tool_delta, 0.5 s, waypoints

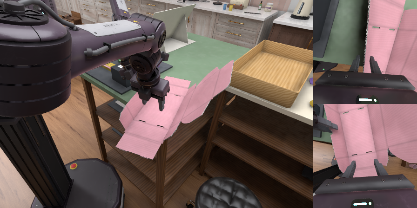R -6 409 530, 10 95 30, 89 5 -46, 55. L -59 487 732, 38 91 -15, 85 -41 -34, 30. Base. Camera 544, 1 61 79, 100 -1 0

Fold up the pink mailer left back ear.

R573475587498497487500 L563522454515486483486 B500500500
